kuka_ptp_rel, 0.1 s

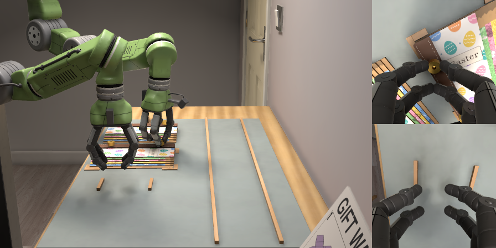R joints 10 -25 74 64 118 150 92, 452 -263 884, 0 0 -100, 96 28 0, 32, tips 18 -24 147, 18 24 146, -18 23 146, -18 -23 146. L joints -26 -1 64 39 129 137 -134, 483 -3 850, -9 3 -100, -31 -95 0, 13, tips 19 14 146, 18 -14 146, -18 -5 143, -18 5 143. Torso joints 696. Base. Camera 814 -1230 1289, -19 94 -30, 98 19 -1

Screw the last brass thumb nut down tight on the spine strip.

R: GRIP(31.5)
L: PTP_REL {A1 0.01, A2 -0.36, A3 0.44, A4 -0.12, A5 0.04, A6 -0.37, A7 -1.86}
L: GRIP(0.0)
